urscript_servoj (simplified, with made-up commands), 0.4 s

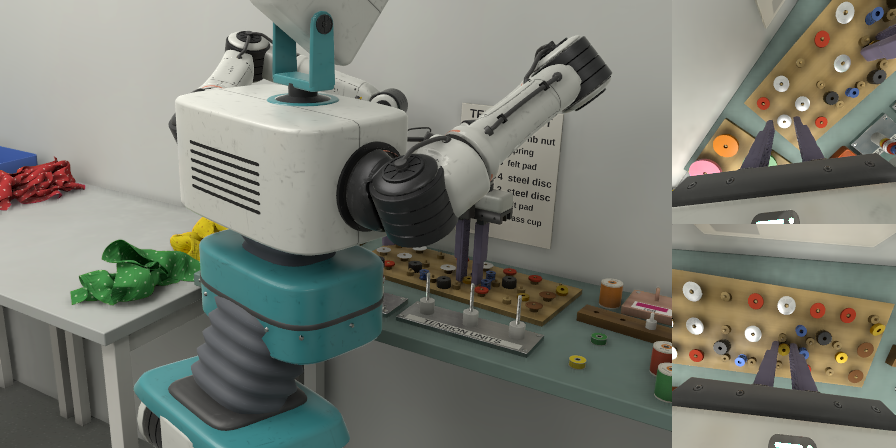R joints 116 6 -126 92 -61 59 -121, 441 -16 25, 0 0 -100, 19 -98 0, 21. L joints 113 43 -118 111 -77 74 -145, 424 190 51, 0 0 -100, -46 -89 0, 37. Torso joints 317. Base. Camera -616 -873 585, 62 72 -33, 76 -65 0
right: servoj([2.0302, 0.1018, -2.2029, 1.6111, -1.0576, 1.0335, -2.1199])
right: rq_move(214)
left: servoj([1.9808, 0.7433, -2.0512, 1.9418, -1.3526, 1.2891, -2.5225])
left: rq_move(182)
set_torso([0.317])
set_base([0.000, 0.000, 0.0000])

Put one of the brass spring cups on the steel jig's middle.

right: servoj([2.1539, 0.1902, -2.1662, 1.7315, -1.0085, 1.0858, -2.1727])
right: rq_move(227)
left: servoj([1.9826, 0.7435, -2.0501, 1.9420, -1.3509, 1.2910, -2.5225])
set_torso([0.316])
